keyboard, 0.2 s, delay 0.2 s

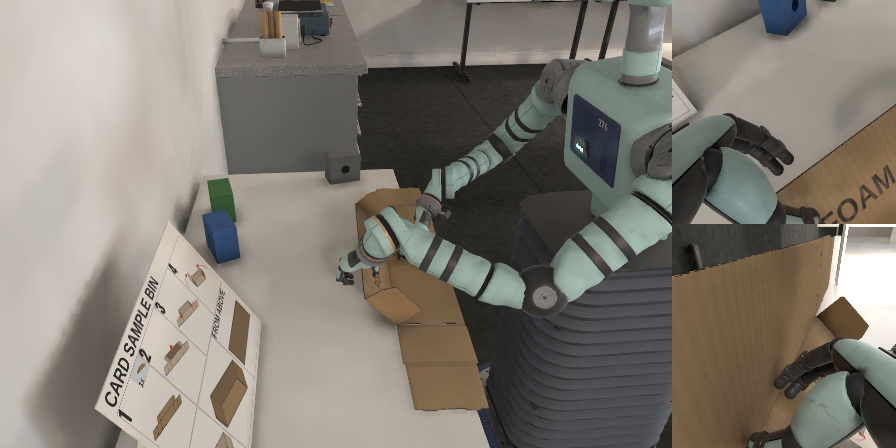R 153 765 1097, -72 70 -3, 1 -2 -100, 42, tips 13 12 104, 18 66 106, 4 67 105. L 52 707 913, 31 86 41, 95 -29 -11, 42, tips 12 -12 104, 18 -66 105, 3 -67 106. Base. Camera 1511, 0 53 85, 100 1 0

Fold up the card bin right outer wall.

R> w1 z6 L> d16 r6 w17 k2 q1 j3 x1
